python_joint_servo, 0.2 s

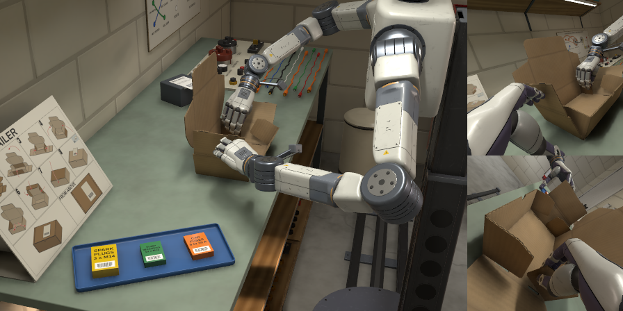R joints 68 47 -97 94 -63 30 105, 522 -105 886, 21 19 -96, -1 98 20, 0, tips 15 41 124, 19 54 125, 5 51 124, -12 49 121, -27 51 109. L joints -13 61 -17 116 -48 17 115, 435 197 944, 25 -63 -74, -72 39 -57, 96, tips 15 10 123, 21 -104 125, 4 -105 125, -13 -104 121, -28 -103 103. Torso joints 774. Base. Camera 100 1541 1704, 22 -85 -47, -97 -26 1
right.servo_j([1.182, 0.828, -1.690, 1.638, -1.102, 0.516, 1.838])
right.gripper.move(0.000)
right.move_thumb(0.015, 0.041, 0.124)
right.move_index(0.019, 0.054, 0.125)
right.move_middle(0.005, 0.051, 0.124)
right.move_ring(-0.012, 0.049, 0.121)
right.move_little(-0.027, 0.051, 0.109)
left.servo_j([-0.231, 1.066, -0.300, 2.026, -0.829, 0.300, 2.002])
left.gripper.move(0.096)
left.move_thumb(0.015, 0.010, 0.123)
left.move_index(0.021, -0.104, 0.125)
left.move_middle(0.004, -0.105, 0.125)
left.move_ring(-0.013, -0.104, 0.121)
left.move_little(-0.028, -0.103, 0.103)
torso.move(0.774)
base.move(0.000, 0.000, 0.000)

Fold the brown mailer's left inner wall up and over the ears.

right.servo_j([1.166, 0.844, -1.703, 1.671, -1.149, 0.446, 1.824])
right.move_thumb(0.016, 0.068, 0.111)
right.move_index(0.020, 0.034, 0.116)
right.move_middle(0.005, 0.043, 0.120)
right.move_ring(-0.012, 0.047, 0.120)
left.servo_j([-0.098, 1.147, -0.568, 2.151, -0.851, -0.026, 2.120])
left.move_thumb(0.015, 0.010, 0.124)
left.move_ring(-0.013, -0.104, 0.122)
left.move_little(-0.028, -0.102, 0.103)
